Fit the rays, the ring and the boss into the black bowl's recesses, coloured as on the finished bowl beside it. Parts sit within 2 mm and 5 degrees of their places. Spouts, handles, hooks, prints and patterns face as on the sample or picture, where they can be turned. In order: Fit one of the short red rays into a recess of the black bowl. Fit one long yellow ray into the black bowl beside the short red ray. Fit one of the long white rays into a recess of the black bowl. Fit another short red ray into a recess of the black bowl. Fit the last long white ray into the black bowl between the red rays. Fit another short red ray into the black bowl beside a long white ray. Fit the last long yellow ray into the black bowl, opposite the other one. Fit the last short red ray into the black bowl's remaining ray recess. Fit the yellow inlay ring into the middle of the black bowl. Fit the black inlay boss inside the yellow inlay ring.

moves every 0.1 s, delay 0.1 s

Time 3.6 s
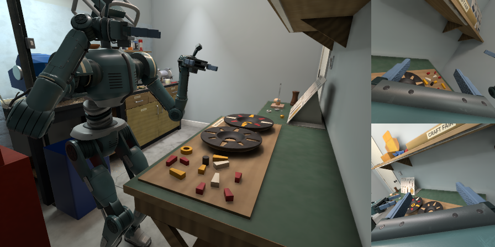C517 R480480423599507508508505400110e403535376 L521507489541507409411478459110e487576549

hold
R500498500 L500497500
R500491500e500491500 L500491500e500491500
R500483500e500483500 L500483500e499483500
R500476500e501477500 L500477500e501477500
R500475500e502475500 L500475500e504475499
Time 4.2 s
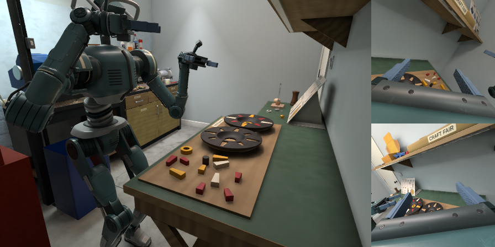C517 R480475423599507508508505400110e403531376 L521501489541507409411479459110e487572549

R500475500e502475500 L500475500e504476500
R500478500e500478500 L500478500e501478500
R500480500e500480500 L500480500e499480500
R500482500e499481500 L500482500e497481500
R500486500e496485501 L500486500e493485501
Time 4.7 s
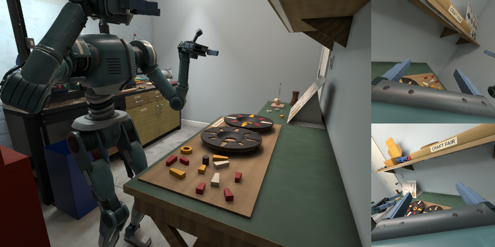C517 R480463423599507508508505400110e404518376 L521489489541507409411478459110e489559548

hold
hold
hold
hold
hold
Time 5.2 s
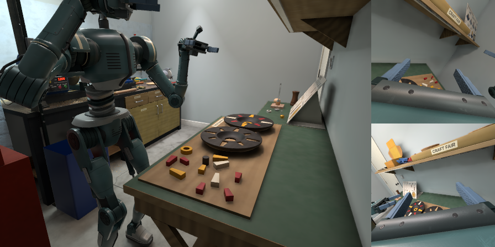C517 R480460423599507508508505400110e403514376 L521486489541507409411478459110e487556549

hold
B503504500
B508510500
B514516500
B519521500
B524527500
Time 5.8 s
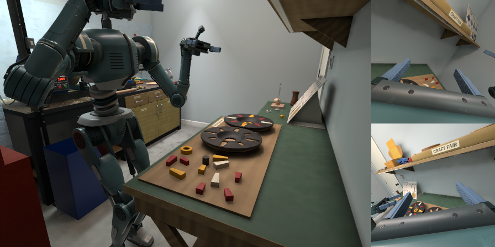C517 R484460425599507508508505400110e407514378 L526486490541507409411479459110e491556550

B527531500
B529533500
B530535500
B531535500
B530534500
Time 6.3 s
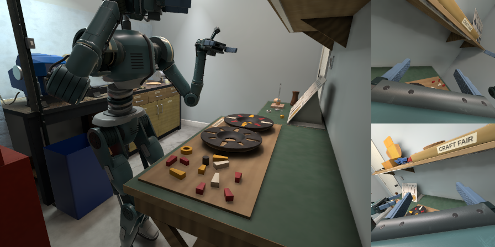C517 R505460433599507508508505400110e428514386 L546486498541507409411478459110e512556558

B528532500
R499500500 B526529500
B522525500
B517520500
B512514500
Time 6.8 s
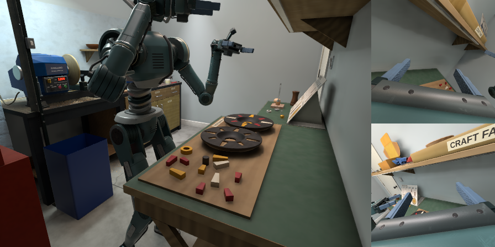C517 R526460441599507508508505400110e449514394 L567486507540507409411478459110e532556566

B507508500
hold
hold
hold
hold
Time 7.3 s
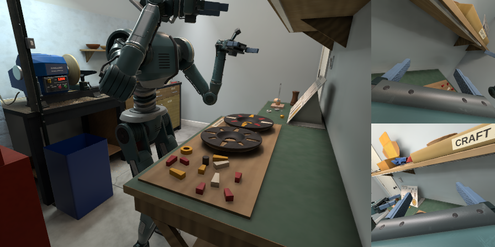C517 R531460443599507508508505400110e454514396 L572486508540507409411478459110e537556568

hold
hold
hold
R504509492500500503460 L501497502
R509519483499500505460 L503494505
